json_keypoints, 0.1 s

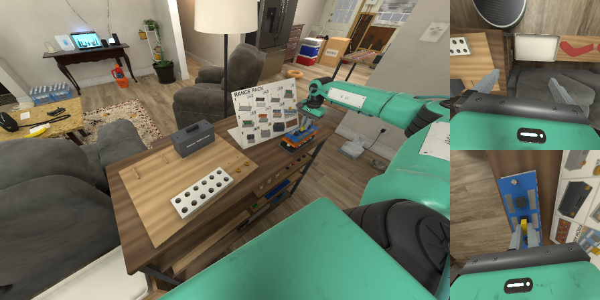R 514 -706 120, -1 -3 -100, 99 14 -1, 11. L 405 349 367, 0 0 -100, 0 100 0, 110. Base. Head -28 45. Camera 126 -39 600, 63 -33 -71, -46 -89 0
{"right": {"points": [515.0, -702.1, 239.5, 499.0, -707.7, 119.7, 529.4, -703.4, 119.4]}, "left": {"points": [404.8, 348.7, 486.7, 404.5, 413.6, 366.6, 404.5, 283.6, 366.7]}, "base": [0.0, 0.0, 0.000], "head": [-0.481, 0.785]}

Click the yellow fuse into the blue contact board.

{"right": {"points": [515.0, -701.9, 234.1, 504.5, -707.2, 114.3, 524.2, -704.3, 114.1]}, "left": {"points": [404.9, 348.6, 486.6, 404.7, 413.5, 366.6, 404.8, 283.5, 366.7]}, "head": [-0.479, 0.785]}
